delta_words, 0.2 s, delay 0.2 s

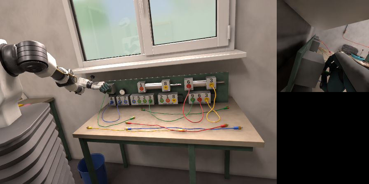R -279 336 1201, 58 81 8, 75 -49 -44, 0, tips 13 38 106, 18 59 109, 7 45 63, -10 42 56, -22 42 51. Base. Camera 478, -4 29 96, 99 14 0

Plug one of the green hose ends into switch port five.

R right 2 up 4 away 1 tipnear 2 ccw 6 tipleft 1t509525480i508470477m500500500r500500500l501499501 B500500500
